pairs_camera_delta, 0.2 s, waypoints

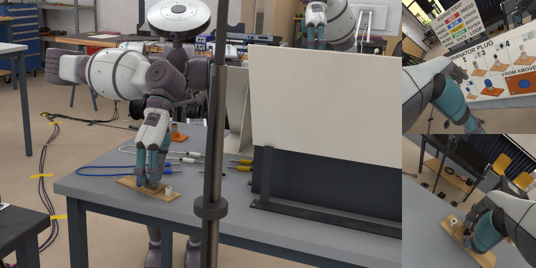R -117 107 1166, -3 95 32, -34 29 -89, 19, tips 22 39 153, 34 78 154, 9 79 154. L 359 -265 1543, -3 95 31, 0 -31 95, 119, tips 22 14 152, 30 -130 154, 6 -130 154. Base. Camera 515, 3 -95 -32

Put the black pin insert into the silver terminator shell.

R: position x=+0 y=+1 z=+0 grip=-3 thumb thumb_x=+0 thumb_y=-2 thumb_z=+1 index index_x=+0 index_y=+1 index_z=+1 middle middle_x=+0 middle_y=+0 middle_z=+1 | L: position x=+0 y=+0 z=+0 | base forward=+0 left=+0 turn_left=+0.0
